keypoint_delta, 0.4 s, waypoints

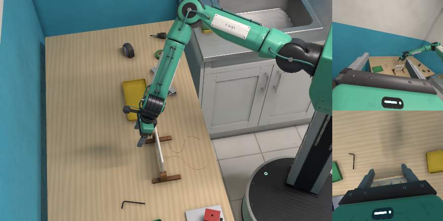R -139 1476 1008, -34 94 -6, -16 0 99, 80. L 488 1031 509, -97 7 24, 23 -7 97, 110. Camera 1655, -1 79 61, 100 2 0

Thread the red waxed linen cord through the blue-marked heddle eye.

R637522522441474532453473453 L501500500499500500499500500
